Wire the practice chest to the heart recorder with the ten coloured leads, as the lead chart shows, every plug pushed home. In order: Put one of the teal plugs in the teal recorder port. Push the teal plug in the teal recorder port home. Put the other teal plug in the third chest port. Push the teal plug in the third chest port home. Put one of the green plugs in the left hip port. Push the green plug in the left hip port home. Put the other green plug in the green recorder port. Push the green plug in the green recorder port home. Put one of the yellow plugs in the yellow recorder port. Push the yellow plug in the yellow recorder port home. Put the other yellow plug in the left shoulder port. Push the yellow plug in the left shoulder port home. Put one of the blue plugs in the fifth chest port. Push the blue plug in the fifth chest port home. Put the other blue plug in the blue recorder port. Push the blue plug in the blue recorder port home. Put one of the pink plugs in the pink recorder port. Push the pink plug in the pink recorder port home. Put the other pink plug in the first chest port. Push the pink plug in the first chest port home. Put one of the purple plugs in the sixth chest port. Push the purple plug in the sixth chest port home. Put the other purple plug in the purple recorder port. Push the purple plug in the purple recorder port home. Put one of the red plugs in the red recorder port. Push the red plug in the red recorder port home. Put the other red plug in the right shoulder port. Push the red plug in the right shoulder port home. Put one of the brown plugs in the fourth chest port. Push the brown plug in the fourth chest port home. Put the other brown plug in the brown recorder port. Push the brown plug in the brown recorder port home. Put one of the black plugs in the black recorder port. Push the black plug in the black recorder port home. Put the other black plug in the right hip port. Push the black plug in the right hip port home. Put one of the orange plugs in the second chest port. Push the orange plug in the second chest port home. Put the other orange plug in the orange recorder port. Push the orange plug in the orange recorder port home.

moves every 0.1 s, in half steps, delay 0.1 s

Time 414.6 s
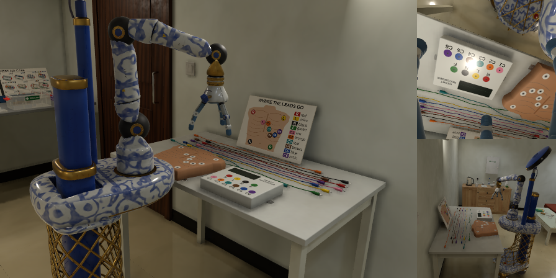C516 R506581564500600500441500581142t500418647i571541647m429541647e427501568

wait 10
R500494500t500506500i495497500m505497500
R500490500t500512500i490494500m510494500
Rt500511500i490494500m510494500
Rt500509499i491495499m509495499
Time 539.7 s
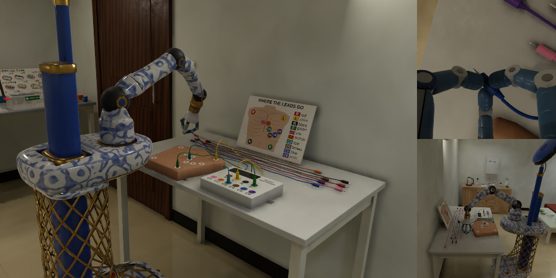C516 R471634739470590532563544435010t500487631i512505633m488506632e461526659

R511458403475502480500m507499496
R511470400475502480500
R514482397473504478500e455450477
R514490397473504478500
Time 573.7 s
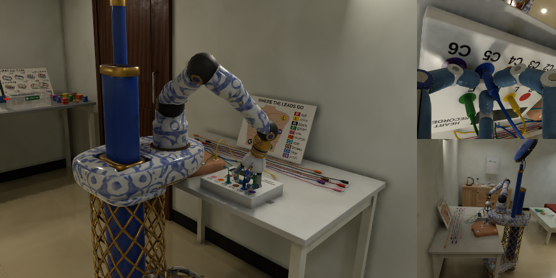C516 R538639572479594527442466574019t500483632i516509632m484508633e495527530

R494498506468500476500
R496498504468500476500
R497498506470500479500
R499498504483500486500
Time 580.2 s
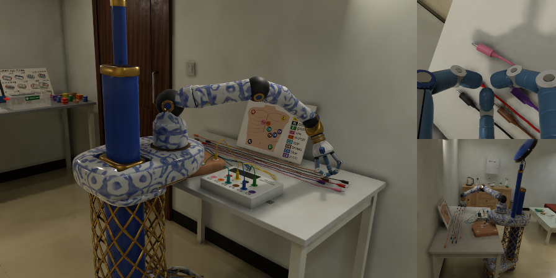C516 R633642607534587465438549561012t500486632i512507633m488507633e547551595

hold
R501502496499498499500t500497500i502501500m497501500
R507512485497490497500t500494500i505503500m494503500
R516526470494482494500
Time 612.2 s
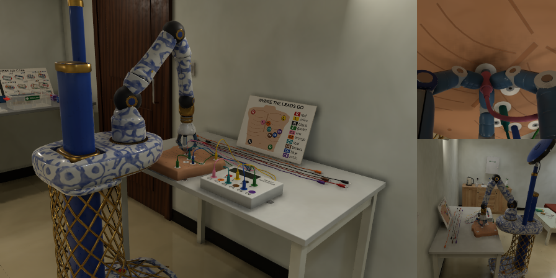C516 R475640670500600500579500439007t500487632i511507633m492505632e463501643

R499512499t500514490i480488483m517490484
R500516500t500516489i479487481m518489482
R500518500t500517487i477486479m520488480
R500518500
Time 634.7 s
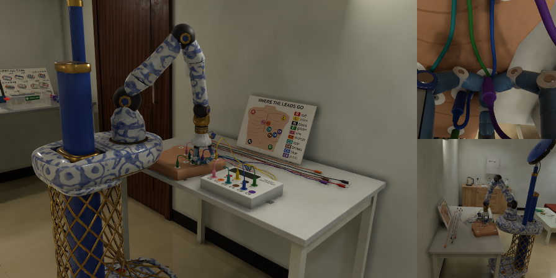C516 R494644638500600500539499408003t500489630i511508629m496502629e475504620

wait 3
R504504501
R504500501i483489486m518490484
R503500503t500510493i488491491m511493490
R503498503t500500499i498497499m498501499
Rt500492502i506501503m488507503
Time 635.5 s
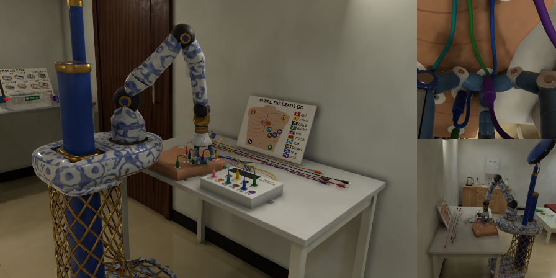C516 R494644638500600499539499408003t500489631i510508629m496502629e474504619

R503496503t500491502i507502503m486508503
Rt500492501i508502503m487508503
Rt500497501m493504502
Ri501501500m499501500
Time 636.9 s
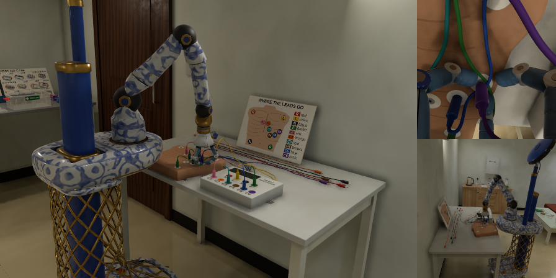C516 R496644638500600499539500408024t500480632i517510632m482510632e476505619

R514502492500508500500
R511500489500512500500
R509500486500512500500m501500501
R506500486500512500500
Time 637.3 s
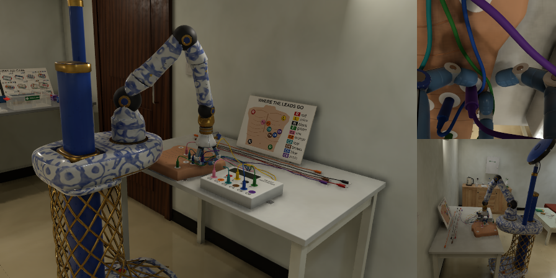C516 R499644637500600499534499406024t500480632i517510632m483509632e476506617

R504500484500514500500i500499501m500501501
R503502486500514500500m500501500
R503502486501510501500
R503500486i500501500
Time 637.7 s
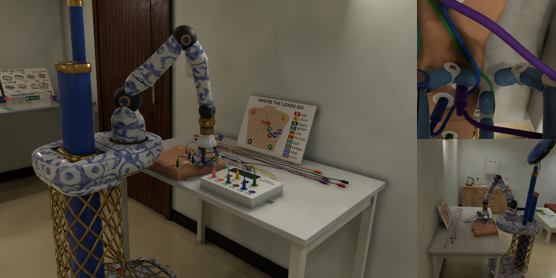C516 R500644634500600499524499403023t500480632i517509633m483510633e476506616

R503500486
Rt500501501i501502500m500500499
hold
hold
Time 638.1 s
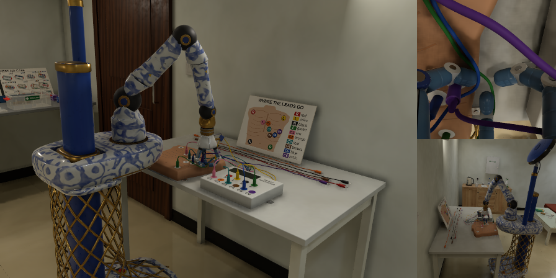C516 R500644632500600499523499403023t500480633i516509633m483510633e476506615

hold
Ri502502500
hold
hold
Ri501502500
Rt500499500
Ri501502500
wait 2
R500496506
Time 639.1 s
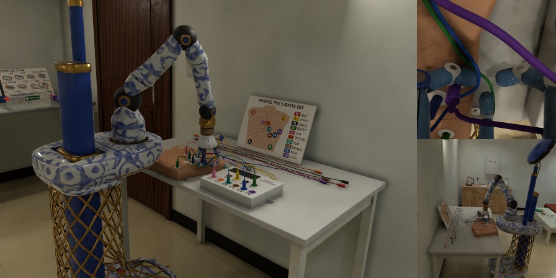C516 R500644632500600499523499403024t500480633i517510632m483510632e476506615

R499492510e496496493
R499484513500494500500e492492489
R497476514500488500500e486486486
R493472516501486501500i500501500e483484489
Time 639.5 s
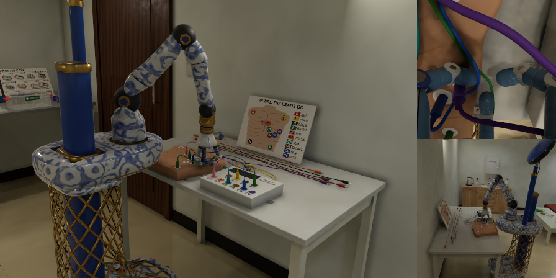C516 R500642634500600499525499403025t500480633i518511632m483510632e475505614

R489474517501484501500e482486493
R484484518501484501500i500500501
R482492515501486501500
R482500510i499499500
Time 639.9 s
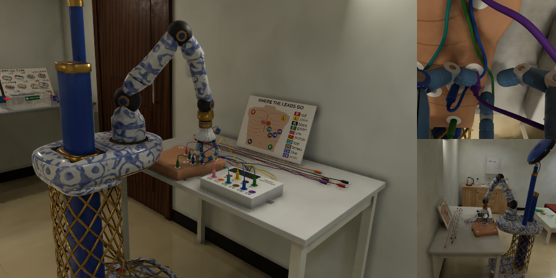C516 R498637637500600499535499406025t500479633i518511633m483510632e471501613

R484506504500496500500
R490512501
R496514501i500499500
hold
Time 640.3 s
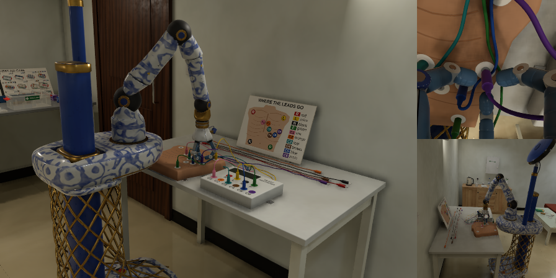C516 R494638639500600500539500408025t500479633i517511633m483510632e471501616

R500502500
hold
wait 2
Rt500503498i495497497m504498498
Rt500502500i498499500m502499501
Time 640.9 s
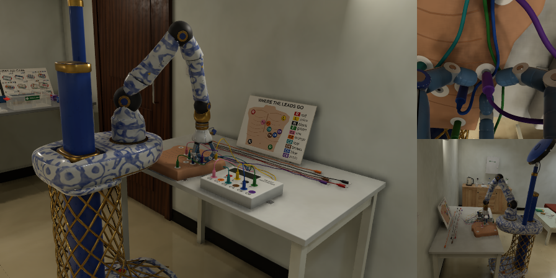C516 R494640639500600500539500408024t500479633i518510633m483510632e472502616

Rt500505500i496498500m504498501
Ri497498501m503498501
Rt500504500i496498500m504497500
Rt500504500i496498500m505497500
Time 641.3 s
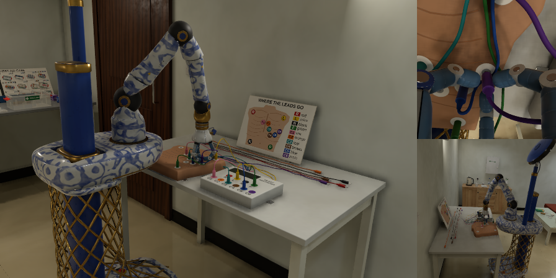C516 R494640639500600500539500408016t500484633i514508633m486508633e472502616

Rt500504500i496498500m505497500
Rt500499500i500499500m505497500
Rt500505496i492495494m508495493
Rt500511491i484491486m515491485
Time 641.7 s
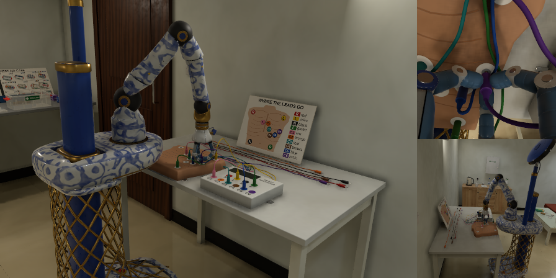C516 R494639639500600500539500408009t500486633i511507633m490506634e472502616

Rt500513491
Rm514492487
hold
R500500500t500511492
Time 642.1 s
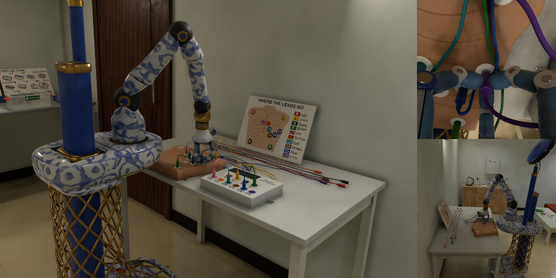C516 R494640639500600500539500408007t500487632i510506632m491505632e472502616

R500504500i485491487
R500508500
R500510500t500512491i484491486m515491486
R500512500t500513490i482490484m517490484
R500516500t500515489i480489482m518489482
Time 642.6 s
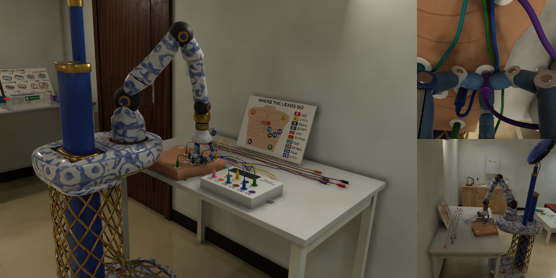C516 R494641639500600500539500408007t500487631i511506631m491505632e473502617

R500516500i479488481m519488481
R500514500
R500510500
hold
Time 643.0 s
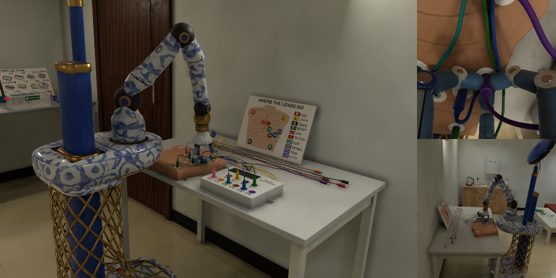C516 R494642639500600500539500408007t500487631i511506631m491506631e474503618

R500508500t500512492i483491487m516490486
R500504500t500504497i494496496m506496496
R500500500t500499500i500500501m500500501
Rt500498500i501501500m499501500
Rt500498500i502501500m498501500
Rt500498500i502501500m498501500
Rt500495500i505503500m493503500
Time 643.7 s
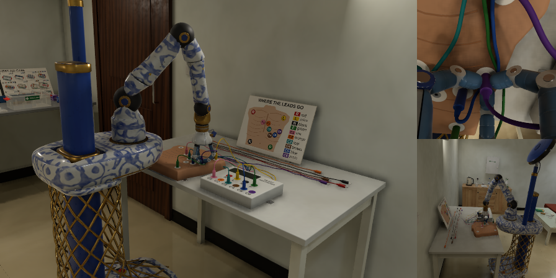C516 R494642639500600500539500408011t500485631i512507632m490507632e474503618

hold
Rt500497501
Ri502501501m497501501
R500496500
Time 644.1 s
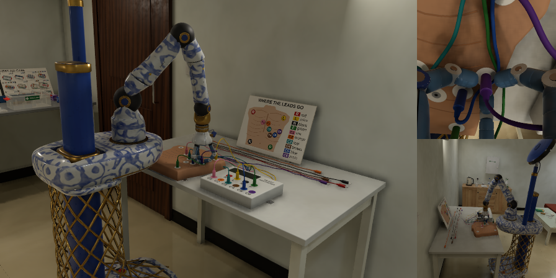C516 R494642639500600500539500408022t500481631i516509632m484509632e474503618

R500480500
R500462500
R497446500
R499436501
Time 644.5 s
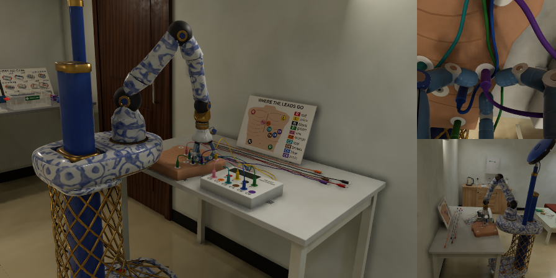C516 R494638639500600500539499408023t500480632i517510633m483509633e470501616

R500434500e451468467
R503438500
R501448499i499502498
R500464500
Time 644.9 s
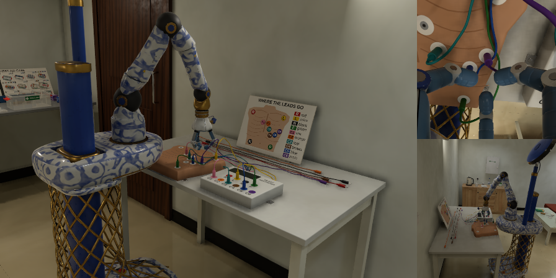C516 R494624639501600499540499408023t500480632i517509633m483509633e460494610

R501482501i500501500
hold
hold
hold
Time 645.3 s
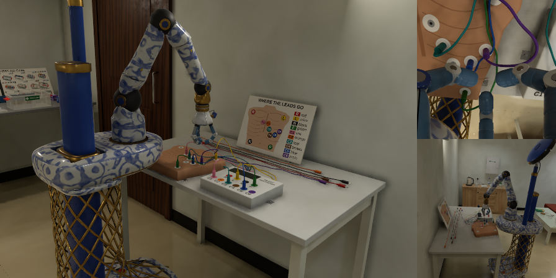C516 R494620639500600499539499408023t500480632i517510632m483509633e456492609

hold
B502493500
B507481500
B511469500
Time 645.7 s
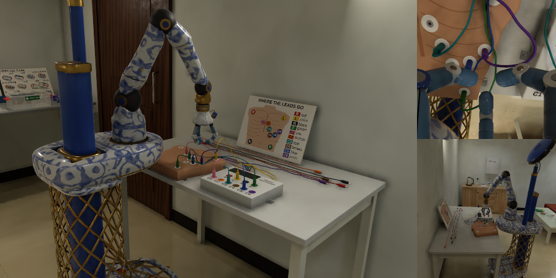C516 R496619638501600499540499408023t500480632i517511633m483509633e457492609

B515458500
B518450500
R501500499 B520445500
B521443500
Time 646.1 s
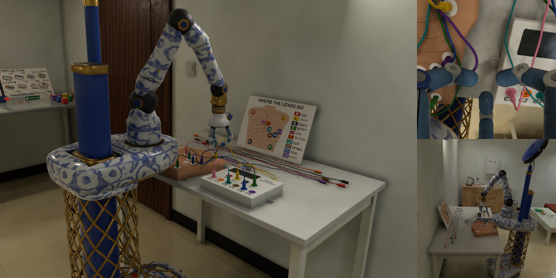C516 R515620629500600499539499408023t500480632i517511633m483509633e473492601

B520444501
B518448501
B516456500
B512467500
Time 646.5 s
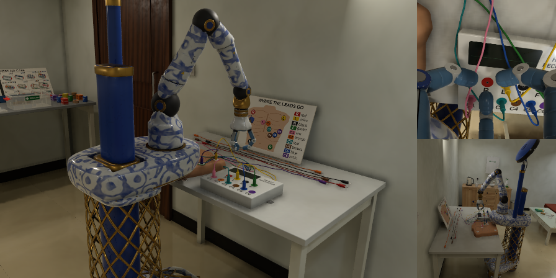C516 R537620619500600500540500408023t500480632i517511633m483509633e496492591

B507480500
hold
hold
hold
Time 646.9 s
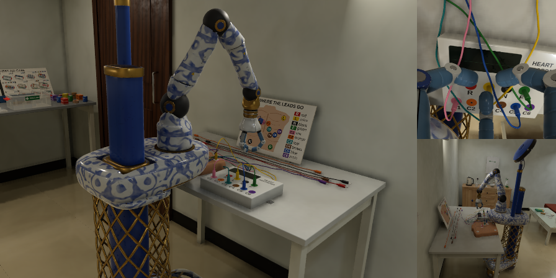C516 R544620616500600500540500408023t500480632i517511633m483509633e505492586

hold
hold
hold
R521500502501476501500t500504500i497498500m504498500
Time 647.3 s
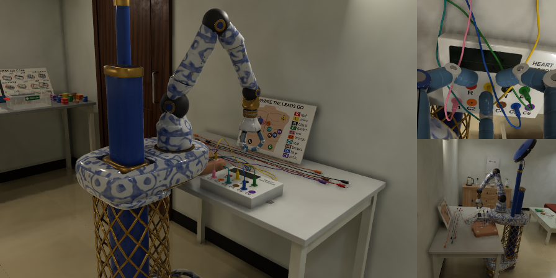C516 R544620616500600499540499408023t500480632i517511633m483509633e505492586

R542500503503452503500t500505500i496497500
R552500502503440503500i496497500m505498500
R552500505503438503500t500500499i498499499m502499499
R554500503504438504500t500502498i496497497m505497497e546536461
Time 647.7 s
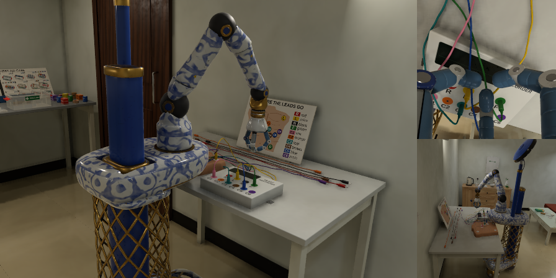C516 R553620616498600501569502428014t500485632i513508633m487508633e511495582

R554500503504438504500t500499500i499499499m501499499e547540459
R554500503503438503500t500502499i497498498m504498498e544542468
R552502505501438504500t500504498i494497497m505497497
R555502505501438504500t500506497i493496495m507496495
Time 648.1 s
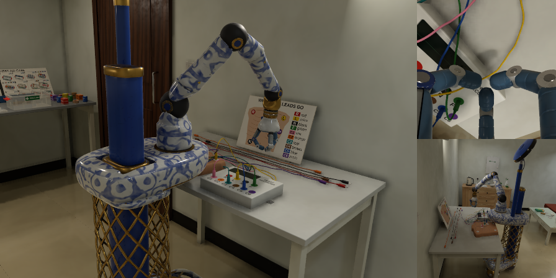C516 R564620618494600502594506467010t500486631i511506631m490506631e521504575

R555500505501436504500t500499502i502501502m498501502
R552500505500438506500t500497503m495503504
R551500506499438504500i504503504e541548499
R552504507499438504500e540548503
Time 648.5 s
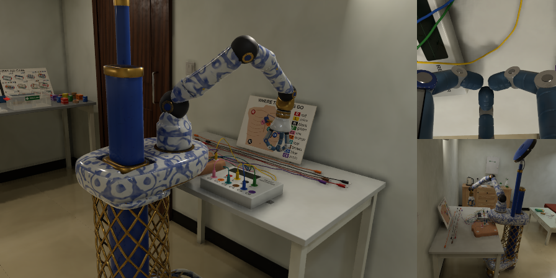C516 R576620619489599499598511514009t500487632i511506631m490506632e530514572

R552506505499438504500i501501501e537546512
R551508506497436503500e534546517
R548510506496438501500e532544521
R547514505494438503500
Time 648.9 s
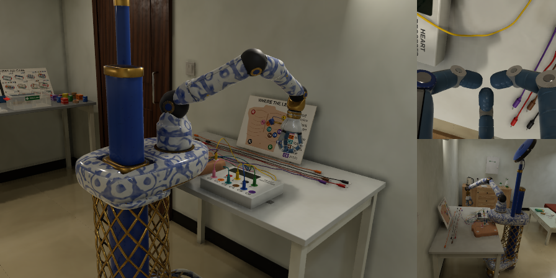C516 R586621619488599494584513553012t500486632i512507632m488507633e539524574

R547518507494436503500
R545520506496436501500
R544522505496438501500
R544526505496438501500e520540523
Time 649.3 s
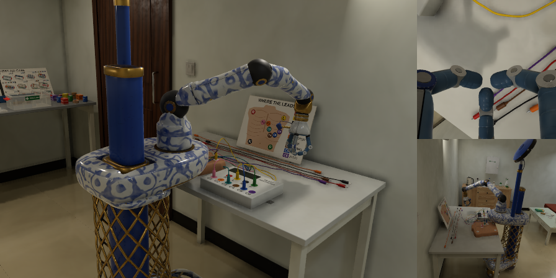C516 R597625620491598485545518588012t500486632i512507633m488507633e545533580

R544530507494438500500e517540520
R542530506493438499500
R541530505494436497500
R541530505496436499500
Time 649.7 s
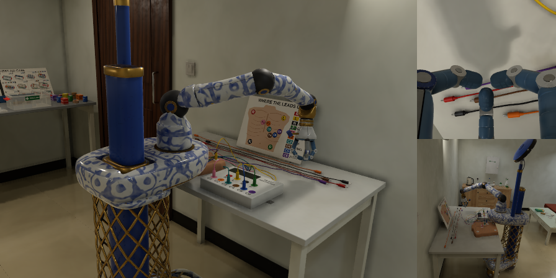C516 R607631621499598478500522598012t500486632i512507633m488507633e549542585

R542530503496436499500
R542530506496438496500
R542530506496438496500e506526503
R538528505496442496500e504526496
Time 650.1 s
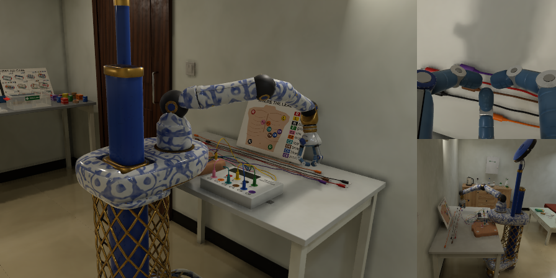C516 R617638622510597478456525586012t500486632i512507633m488507633e551548588

R534524503497450494500
R518514502499470496500
hold
hold
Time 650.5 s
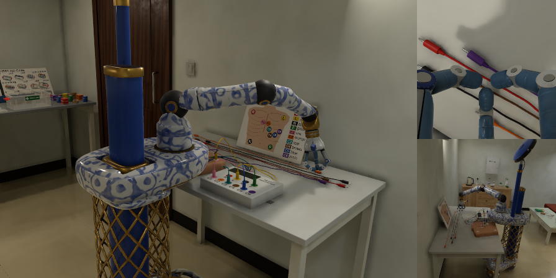C516 R622642623518596480433527569012t500486632i512507633m488507633e552553588

hold
hold
R501498501
R503498500
hold
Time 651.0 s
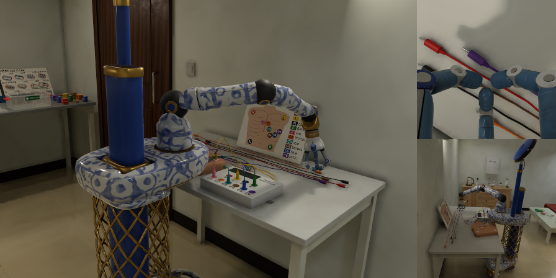C516 R623642623519596480433528569012t500486632i512507633m488507633e551552588

hold
hold
R510512490509500494500
R521526476516502487500
R527536471521504485500
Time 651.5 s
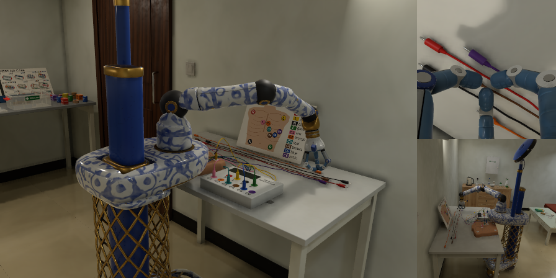C516 R624643622520596482434527570012t500486632i512507633m488507633e551553586

R526540472521504485500
R517532480514502489500
R509522492
R501518499
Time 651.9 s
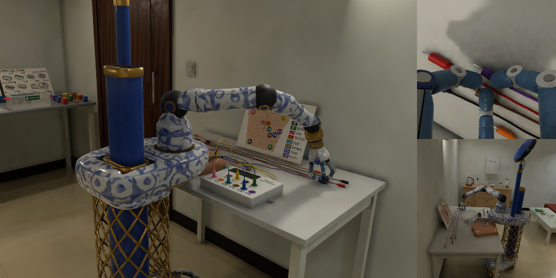C516 R629651617529595494438524575012t500486632i512507633m488507633e551556578

R500518500e500514497
R499510499m500501500e500512494
R494508494
R487506490
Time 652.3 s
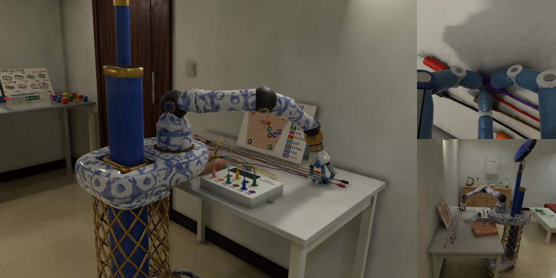C516 R629653617530595495438524575013t500486632i513507633m487506632e551558577

R479506484t500499502m502501500
R478504480
R476504479t500498503m502500499
R478502480
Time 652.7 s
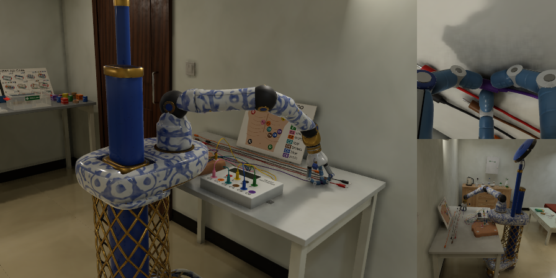C516 R626654614531595495439524575014t500486632i513507633m486508633e550556573

R479502481497500500500t500496501i503502500m500502499
R487502490484500498500t500493500i506504500m497503499
R494502500472502494500i507505500m497503499
R500500506466504491500t500498499
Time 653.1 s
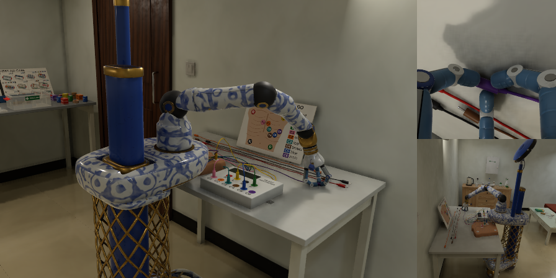C516 R622654610531595490439528574018t500482634i513507632m486509632e549552572

R499500504463504491500i505505501m498500500e511504565
R499500504463504491500i504504502
R500502506465504490500
R499502504479502493500
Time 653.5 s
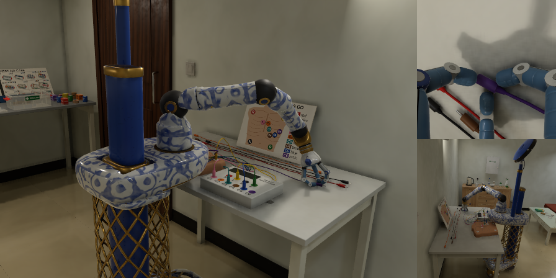C516 R622654610535588469442547567025t500479633i518510631m483510632e551552586

hold
R500502500i501503502
R500502500499500499500i501502502m500500501
Ri500502502
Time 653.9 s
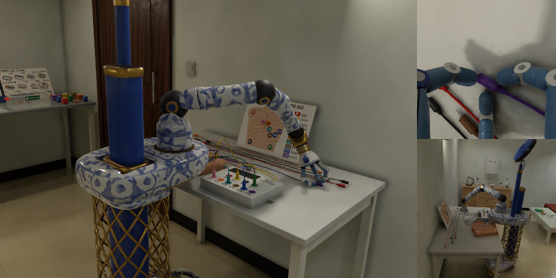C516 R622654610538583458444556561026t500480633i519511632m482510632e552553591

R500500500
R500496500500496500500
R501496499500472500500i499501502
R503498497500450500500i499500501
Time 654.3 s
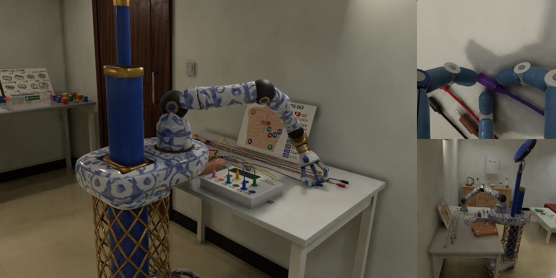C516 R622653610539582458444557560026t500480633i519512633m482510633e552552591

R501502496500462500500i499499500e495482466
R500506500i499499499
R501506501i499499499
hold
